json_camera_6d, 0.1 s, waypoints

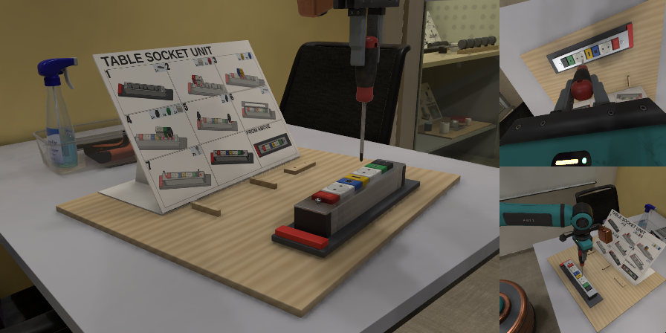R 182 -173 753, 3 95 31, -72 24 -65, 31. Camera 335, -3 -95 -30
{"arm": {"position": [0.182, -0.173, 0.753], "rotation": [0.693, 0.198, -0.693, -0.720, 0.236, -0.653], "gripper": 0.031}}

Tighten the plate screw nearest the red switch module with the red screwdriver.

{"arm": {"position": [0.152, -0.163, 0.726], "rotation": [0.963, 0.052, -0.266, -0.269, 0.304, -0.914], "gripper": 0.000}}
